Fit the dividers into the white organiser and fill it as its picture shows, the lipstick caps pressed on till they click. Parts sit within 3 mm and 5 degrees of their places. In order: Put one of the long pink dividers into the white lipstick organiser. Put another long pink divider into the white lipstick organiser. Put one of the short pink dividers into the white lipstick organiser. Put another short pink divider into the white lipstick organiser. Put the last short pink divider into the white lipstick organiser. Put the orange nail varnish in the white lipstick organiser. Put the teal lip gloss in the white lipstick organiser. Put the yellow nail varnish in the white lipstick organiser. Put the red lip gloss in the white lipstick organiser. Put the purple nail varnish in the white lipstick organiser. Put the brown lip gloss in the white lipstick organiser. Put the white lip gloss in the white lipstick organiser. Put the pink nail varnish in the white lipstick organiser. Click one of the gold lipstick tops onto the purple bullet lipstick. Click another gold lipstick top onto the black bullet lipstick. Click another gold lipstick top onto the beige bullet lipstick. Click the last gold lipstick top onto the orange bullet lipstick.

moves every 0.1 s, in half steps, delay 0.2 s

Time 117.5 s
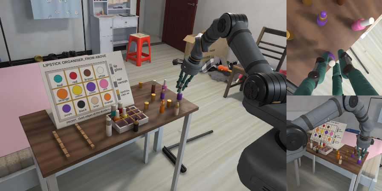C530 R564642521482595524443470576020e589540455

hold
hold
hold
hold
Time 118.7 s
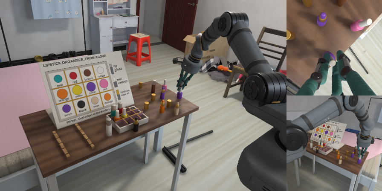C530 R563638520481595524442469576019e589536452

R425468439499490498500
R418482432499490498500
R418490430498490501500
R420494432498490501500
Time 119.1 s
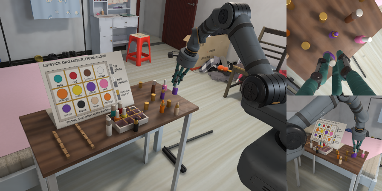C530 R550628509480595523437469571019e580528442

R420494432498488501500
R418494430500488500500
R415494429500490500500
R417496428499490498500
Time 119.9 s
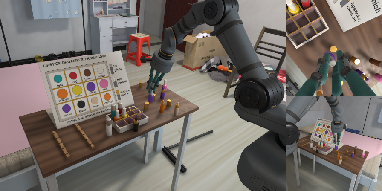C530 R512626477476595519425469559019e560523424

R421502434500490500500
R441520450500492500500
R462536468498494501500
R483526487499496503500
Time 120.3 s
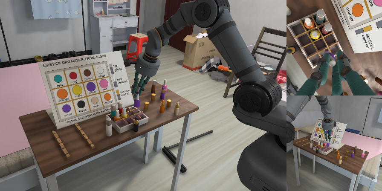C530 R497626464475595518421470554019e551525416

hold
R502498499
hold
hold
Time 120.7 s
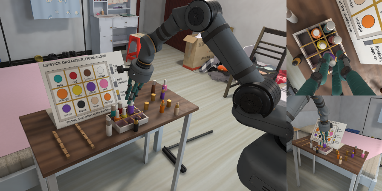C530 R494630461474595517420469552019e549527416

hold
R500500500
hold
hold
hold
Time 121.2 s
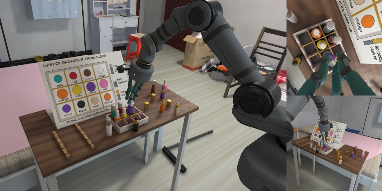C530 R494631461474595517420469552019e549527416

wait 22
R500516500
R502534499
R502540499
R500534500
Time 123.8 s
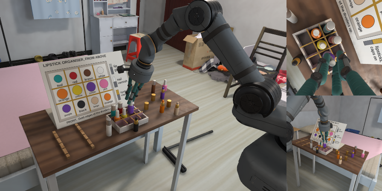C530 R494634461474595517420470552019e548529417

R500526500
R500518500503500501500
R500510500
R502504499500500500514
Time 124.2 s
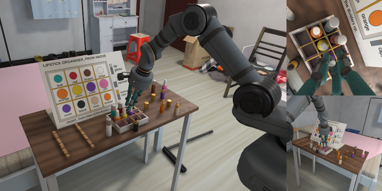C530 R494640461474595517420469552019e546531419

R502502499500500500508
R500502500
hold
hold
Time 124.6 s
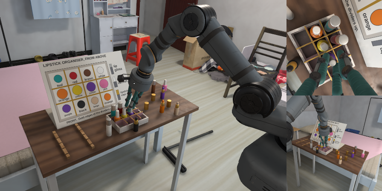C530 R494641461474595517420469552027e546532419

hold
R500486500
R500470500500500500509
R503448503
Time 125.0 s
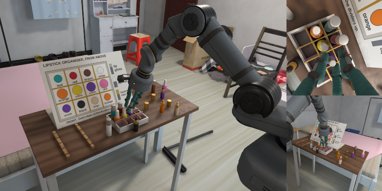C530 R494640461474595517420469552027e546531418

R506436511500504500500
R522446541503508503500
R537468572504510505500e539490534
R547488590504510505500e540500550
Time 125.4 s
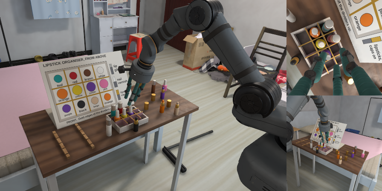C530 R496628465473594520422467553036e551526417

R548496594504512507500
R547500590506512506500
R546500588506510506500
R547500592506512506500
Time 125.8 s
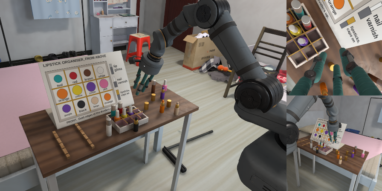C530 R506626484471592525428462559036e559527427

R550500593506512506500
R547498592506512506500
R547500590506512506500
R547500590506512506500
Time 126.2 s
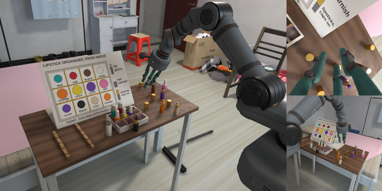C530 R517626504470590531435457563036e566531437

R547500592506512506500
R547500590507512508500
R545502586507512508500
R535514568506510506500
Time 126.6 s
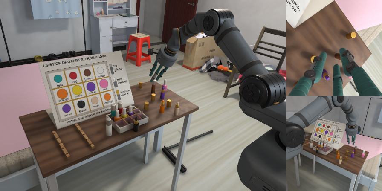C530 R527627524469587537444451567036e573538448

R524526547505506503500
R509520522504504501500
R500506506503502501500
hold
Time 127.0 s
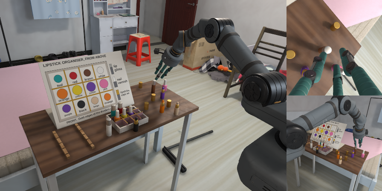C530 R533631535469585541448448568036e577545454

hold
R488492502
R474486504
R465502503
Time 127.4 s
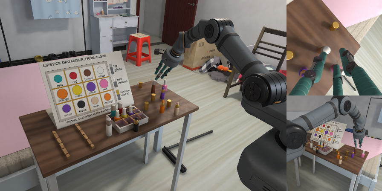C530 R531629535468585542449447568036e576545453

R467526503
R480540503
R492538503
R501528502
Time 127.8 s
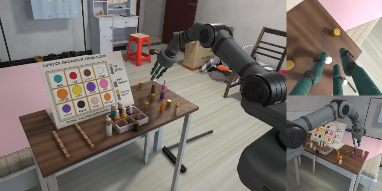C530 R525635536469585542449448568036e572551454

R501518502501500502482
R502514499
hold
R500502500
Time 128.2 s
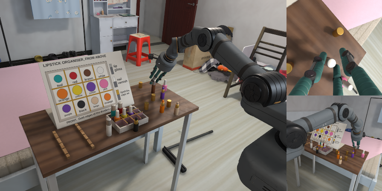C530 R526639536468585542449447568032e572554455

R500500500
hold
hold
hold
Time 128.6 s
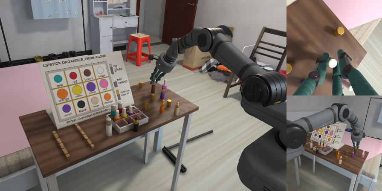C530 R526639536468585542449447568024e572554455

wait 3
R500486500
R496474495500496500500
R487464475500490500500
R473462452500484500500
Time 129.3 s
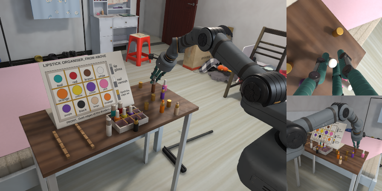C530 R525636535467585542448447567024e572552455

R460468429499478498500
R453480416499476498500
R449486411498474501500
R449488410498474501500
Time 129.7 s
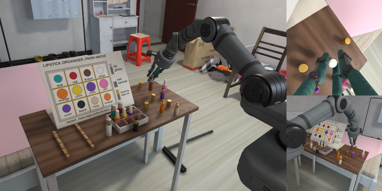C530 R518629522462585537439447559024e570540448

R451488411497474499500
R451486409497474499500
R451486411498476501500
R451486411500476500500
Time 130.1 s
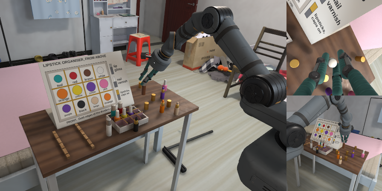C530 R507626502456585529429447546024e567532440

R451488411500474500500
R449488411497474499500
R449490411497474499500
R453494415498474501500
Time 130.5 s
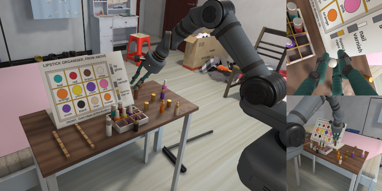C530 R496624483451585521421447532024e564527432

R466514435500480500500
R479530463498486501500
R491526484498492501500
hold
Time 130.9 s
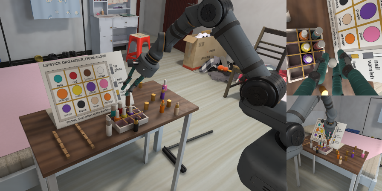C530 R489626468449585513417448520024e560526428

R502500499
hold
hold
hold
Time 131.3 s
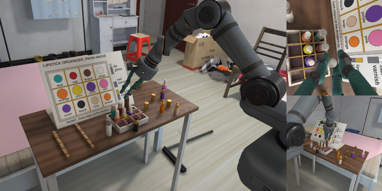C530 R488627468449585512417447519024e560527428

hold
hold
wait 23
R498516501501500502500
R498534501
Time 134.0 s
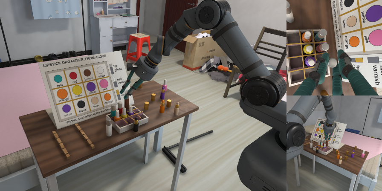C530 R488627468449585512417447519024e560527428

R501540502
R500534500
R500526500
R500518500
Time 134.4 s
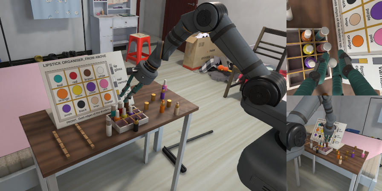C530 R488634468448585512417447519024e558531431

R500510500
R502504499500500500515
R502502499500500500508
hold
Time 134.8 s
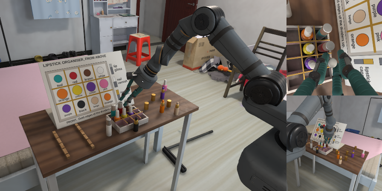C530 R488637468448585512418447519024e558533432

hold
hold
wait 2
R500486500
R500472500500500500503
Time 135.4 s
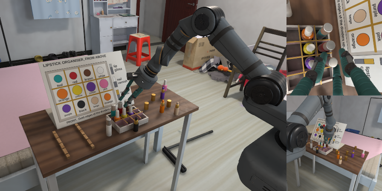C530 R488638468448585512418447519032e558533432

R499454498500502500500
R497442492499508498500
R492452475497518492500
R484470457494526489500
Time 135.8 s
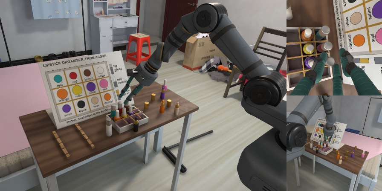C530 R488630468448584513418446520035e559527428

R477488444494532489500
R479502442494534489500
R480508439494532489500
R479510437494532487500
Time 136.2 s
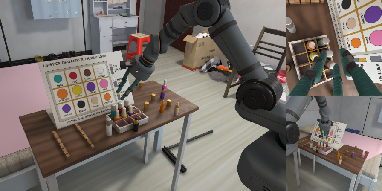C530 R484624457458589519421454541035e551523414

R479510437494534487500
R480508439494534489500
R480510441494532489500
R482516445494532489500
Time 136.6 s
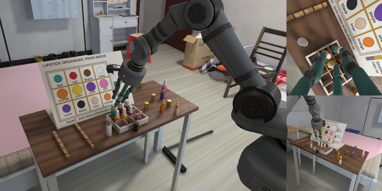C530 R480626446468592523429461559035e542524400

R484522459497528491500
R489526474497520492500
R496518489499512496500
hold
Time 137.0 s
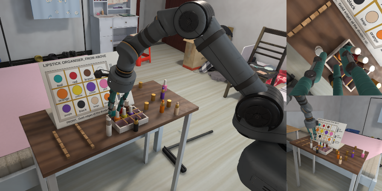C530 R476630435481595525442469575035e534529392

R500500500500500500500
hold
hold
R485494488
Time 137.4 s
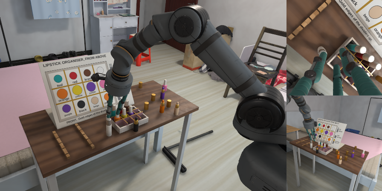C530 R476631435482595525443469576035e533530392

R472490478
R477514480
R491544492
R500548500
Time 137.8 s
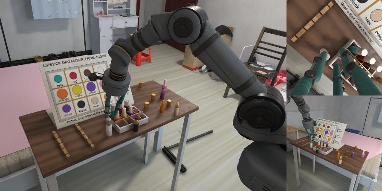C530 R472630432482595525443469576035e531532390

R501534502498498501482
R500516500
R500506500501500502500
hold
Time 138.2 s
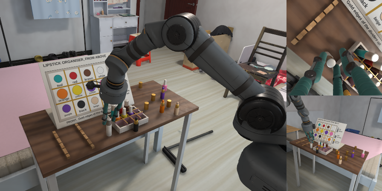C530 R472639432482595524442470576032e529536392

hold
hold
hold
hold
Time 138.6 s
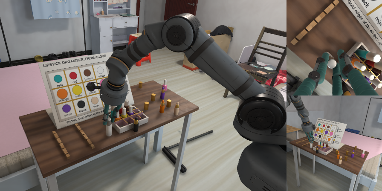C530 R472639431481595524443469576024e529536391

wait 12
R500498500
R500486500500498500500
R501470502500496500500
R501448504500490500500
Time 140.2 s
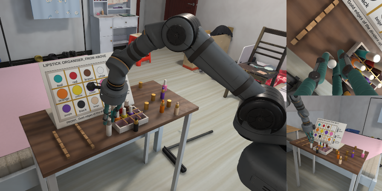C530 R472637432481595524442469575024e529535391

R505432509500482500500
R513420521499476498500
R521416537497472499500
R527424554497472499500
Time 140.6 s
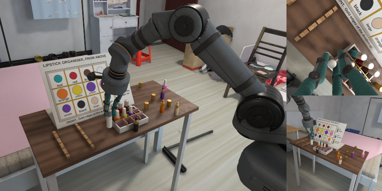C530 R473624434479595523433469568024e536527392

R535438568498472501500
R540456577498472501500
R545468584500472500500
R548480587500470500500
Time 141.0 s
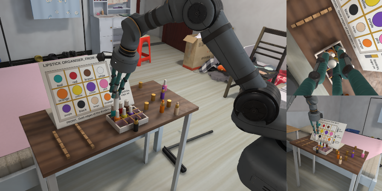C530 R482609450474595516419470550024e545522403

R548490587500470500500
R547508585498472501500
R544526580500474500500
R529558556501476502500
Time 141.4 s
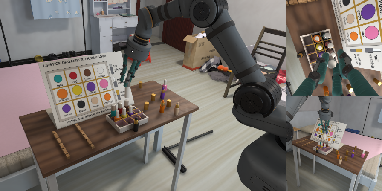C530 R491608466472595511411470534024e553525418

R516582528501482502500
R505580509503490501500
R501564502
R499536498
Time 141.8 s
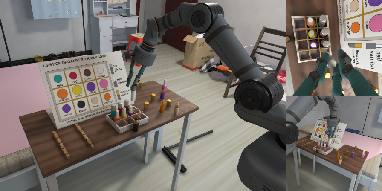C530 R495623474470595506407470522024e554532428

hold
hold
hold
R500500500
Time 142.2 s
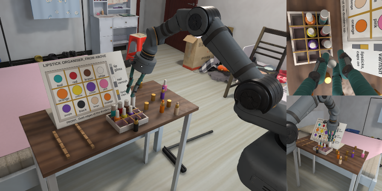C530 R495627474470595507407469521024e553533428

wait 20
R500518500
R500534500
R500540500
R500534500
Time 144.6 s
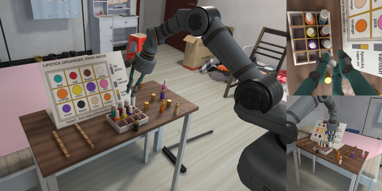C530 R495630474470595507407470521024e552535429

R500526500
R500518500
R500512500
R500504500501500502515
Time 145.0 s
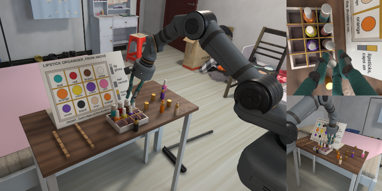C530 R495637474470595507407469521024e551537431

R500502500503500501508
hold
hold
hold
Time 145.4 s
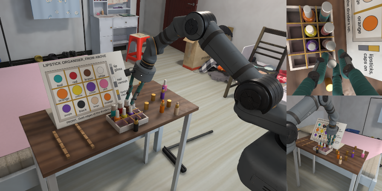C530 R495638474470595508407469521032e551537430

hold
hold
R500486500
R501470502500500500503
R503448503500502500503
